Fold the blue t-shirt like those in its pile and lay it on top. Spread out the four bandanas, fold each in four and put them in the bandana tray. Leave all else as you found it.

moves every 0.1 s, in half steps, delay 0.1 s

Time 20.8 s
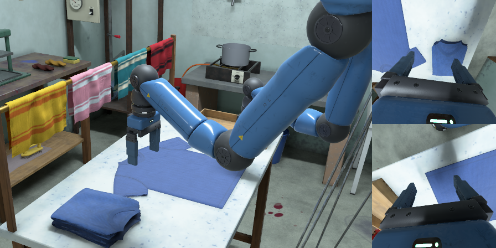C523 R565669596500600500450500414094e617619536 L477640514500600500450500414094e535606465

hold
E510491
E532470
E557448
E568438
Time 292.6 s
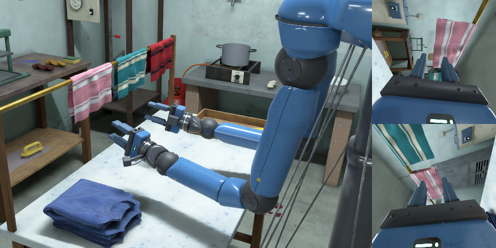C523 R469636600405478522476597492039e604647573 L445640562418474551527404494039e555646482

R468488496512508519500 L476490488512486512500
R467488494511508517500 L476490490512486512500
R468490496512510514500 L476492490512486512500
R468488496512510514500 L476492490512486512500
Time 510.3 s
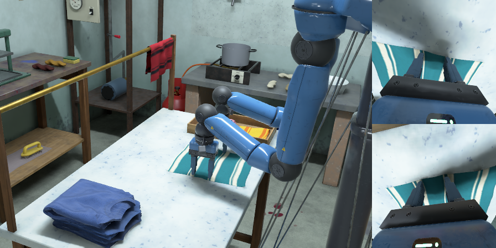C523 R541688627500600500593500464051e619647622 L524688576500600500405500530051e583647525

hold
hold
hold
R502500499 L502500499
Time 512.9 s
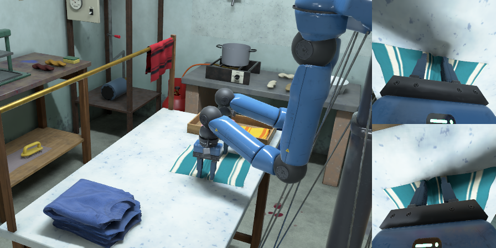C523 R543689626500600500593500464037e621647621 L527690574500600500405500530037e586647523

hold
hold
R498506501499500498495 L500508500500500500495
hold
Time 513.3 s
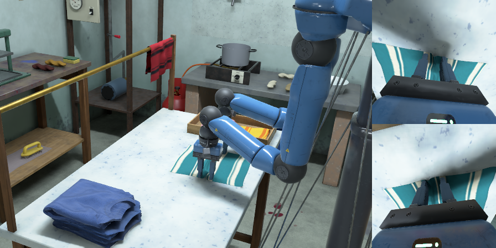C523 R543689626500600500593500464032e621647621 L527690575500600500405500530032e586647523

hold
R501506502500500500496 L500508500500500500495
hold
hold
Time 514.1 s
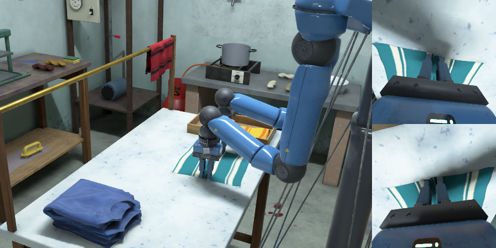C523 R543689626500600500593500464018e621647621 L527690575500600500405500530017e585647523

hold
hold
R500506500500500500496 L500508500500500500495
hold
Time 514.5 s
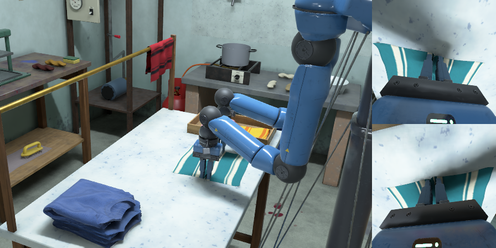C523 R543689626500600500593500464014e621647621 L527690575500600500405500530014e585647523

hold
R501506502500500500497 L500508500500500500497
hold
R500506500499500498504 L499508498499500498505
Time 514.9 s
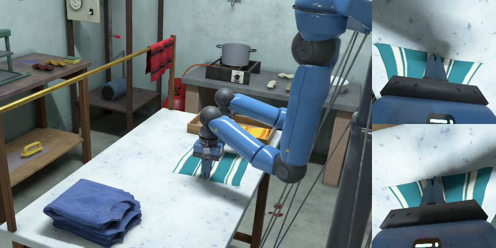C523 R543689626500600500593501464004e621647621 L527690575500600500405500530003e586647523

R500506500499500498495 L499508498499500498495
hold
hold
hold
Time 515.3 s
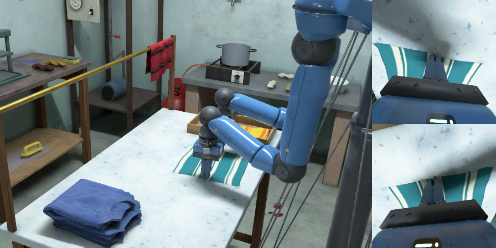C523 R543689626500600500593500464005e621647621 L527690575500600500405500530005e585647523

hold
hold
hold
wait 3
R499498503500498500500 L500498500500500500500
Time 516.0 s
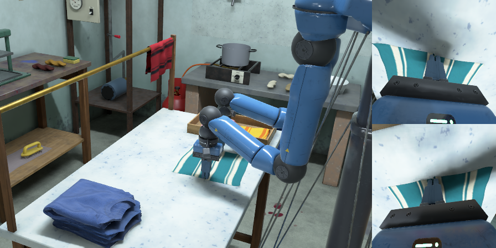C523 R543689626500600500593500464002e621647621 L527690575500600500405500530002e585647523

R498486501501496502500 L499488498501500502500
R496470500502494504500 L497470499500498504500
R494458500502490506500 L496458500500498506500
R487452501501488508500 L494452500504496509500
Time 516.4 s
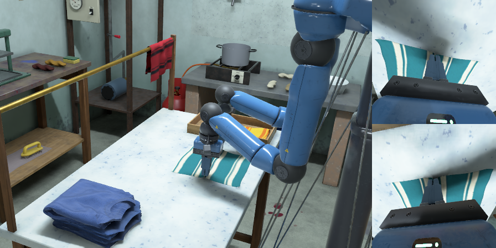C523 R542685626498600501595502468002e621647621 L527685574498600500404498529002e586647523

R482450499502488510500 L492448497505494511500
R474450500505488513500 L488448496503492514500
R468452500505488517500 L483450496505490517500
R459452500503488518500 L481454495506488519500
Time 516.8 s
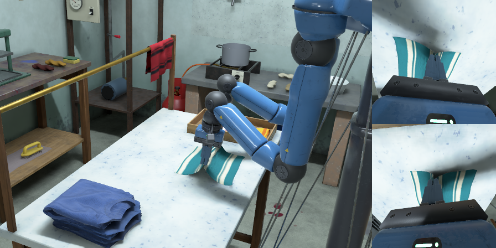C523 R538674626489599503597512477002e618647621 L524674574488599503404487524002e586647523

R454456498503488518500 L480458493506486519500
R454464498502488516500 L480464493502486516500
R454468498502488516500 L480470493502486514500
R452474498501486513500 L479474496501486513500
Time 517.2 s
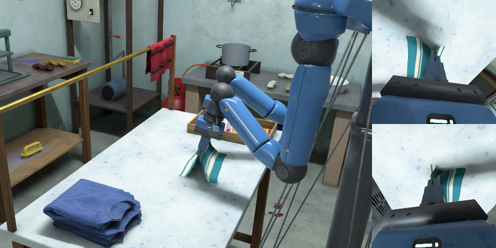C523 R527664626475597503596525486002e613646621 L520665572474597505404474513002e586647522

R452478498500486511500 L477478497498486512500
R450480499498486512500 L477478497498484510500
R449480497498486512500 L477480497498484510500
R448480495500484511500 L475482497499484509500
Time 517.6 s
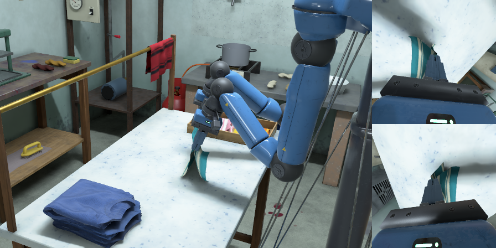C523 R516659626467594500594533497002e606645622 L515659572466594500406466503002e584647525

R446482494499484509500 L474482495499484509500
R443484493499484509500 L474484495499484509500
R443486493499484509500 L473486498499484509500
R440488492499482509500 L472488496499482509500
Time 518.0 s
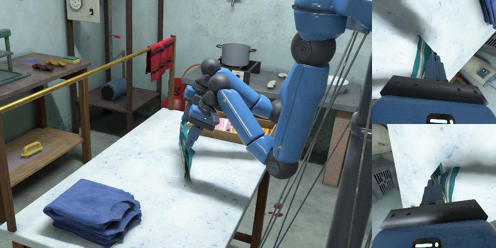C523 R502655624460592494591540510002e595641623 L508655571459591495409459490002e580647528

R439490495499482509500 L472490496499482507500
R444492495500484506500 L473494498500484506500
R452494494500486506500 L478496498500486506500
R463496494500490504500 L482496499500490504500
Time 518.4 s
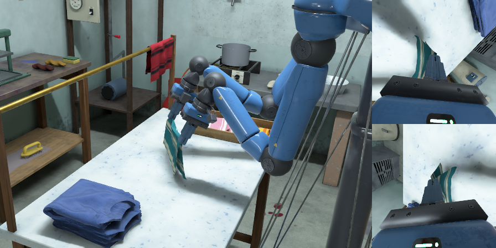C523 R491654623457590490588544520002e588638624 L503654570456589490413455480002e577646531

R475498497499494503500 L488498498501494502500
R487498499501496502500 L496500500
L498500501500498500500
hold
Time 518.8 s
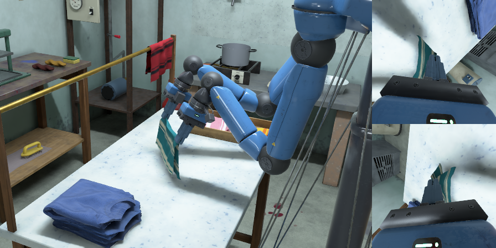C523 R486654622456589488586545524002e584636624 L501654570456589488414454476002e576646532

R502500499
hold
hold
hold
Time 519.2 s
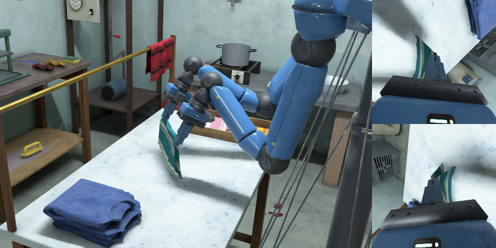C523 R486654622456589488586545524002e584636624 L500654570456589488414454476002e575646532

hold
hold
hold
hold
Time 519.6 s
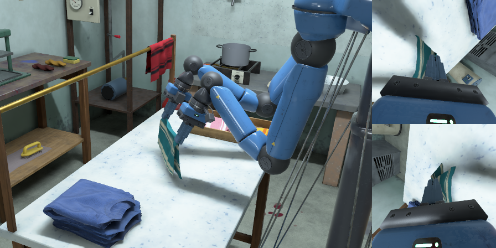C523 R486654622456589488586545524002e584636624 L501654570456589488414454476002e575646532

hold
hold
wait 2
R504504500 L505504502
R510508502499500503500 L512508502
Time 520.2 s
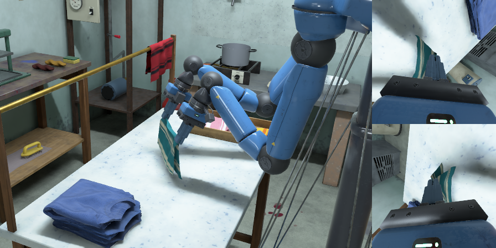C523 R486654622456589488586545524002e584636624 L501654570456589488414454476002e575646532

R517514504 L517514504499500503500
R522518506 L522518506
R527520508 L529520507
R532520509 L532520509
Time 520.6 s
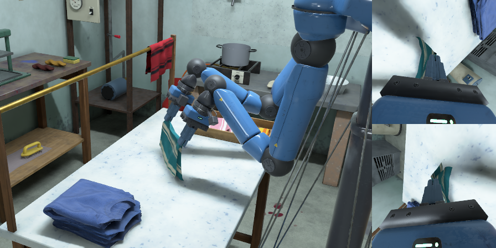C523 R489657623455589487585546524002e588638624 L504657571455588487415453476002e579647530

R534520508 L532520509
R534520510 L534520510
R532522510 L534520510
R532522510 L534522508
